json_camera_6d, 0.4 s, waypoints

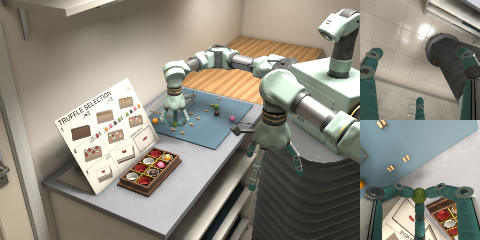R -21 21 1658, 1 87 50, -3 50 -87, 22, tips 0 -20 132, 17 9 132, -16 9 132. L 228 130 1029, 0 87 50, -40 -46 80, 142, tips 0 82 147, 71 -41 147, -71 -41 147. Base. Camera 1786, 0 -87 -50
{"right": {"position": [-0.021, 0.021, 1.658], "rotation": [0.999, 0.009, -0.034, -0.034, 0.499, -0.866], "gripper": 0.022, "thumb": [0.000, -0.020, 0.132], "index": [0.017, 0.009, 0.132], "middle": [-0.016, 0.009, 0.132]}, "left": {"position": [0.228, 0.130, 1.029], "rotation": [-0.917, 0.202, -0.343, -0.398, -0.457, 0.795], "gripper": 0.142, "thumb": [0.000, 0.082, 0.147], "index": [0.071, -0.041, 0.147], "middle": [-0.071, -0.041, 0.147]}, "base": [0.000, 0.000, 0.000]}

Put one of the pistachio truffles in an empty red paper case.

{"right": {"position": [-0.075, 0.101, 1.527], "rotation": [0.991, 0.064, -0.120, -0.136, 0.494, -0.859], "gripper": 0.008, "thumb": [0.000, -0.017, 0.131], "index": [0.013, 0.006, 0.129], "middle": [-0.013, 0.006, 0.130]}, "left": {"position": [0.228, 0.130, 1.029], "rotation": [-0.917, 0.203, -0.343, -0.398, -0.458, 0.795], "gripper": 0.142, "thumb": [0.000, 0.082, 0.147], "index": [0.071, -0.041, 0.147], "middle": [-0.071, -0.041, 0.147]}, "base": [0.000, 0.000, 0.000]}
